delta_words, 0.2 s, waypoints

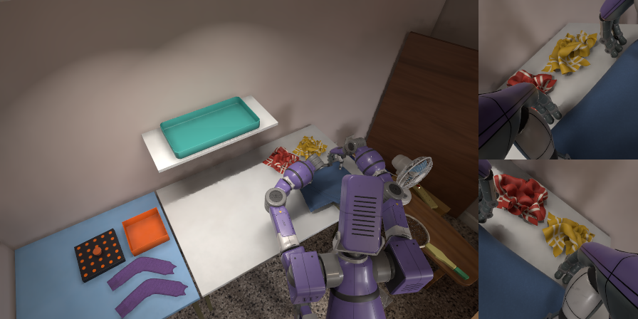R 499 1268 1103, 7 99 -12, -50 14 85, 60, tips 15 8 125, 21 83 126, 4 83 126, -14 84 123. L 330 1268 1015, 6 99 -13, 19 -14 -97, 60, tips 15 -8 125, 21 -83 126, 4 -84 126, -13 -84 122. Base. Camera 1329, -3 74 67, 100 3 0

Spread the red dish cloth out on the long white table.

R right 0 open 6t500498499i499505499m500503499r501503499 L right 0 open 5t500501500i500496500m500497499r501497500 B500500500
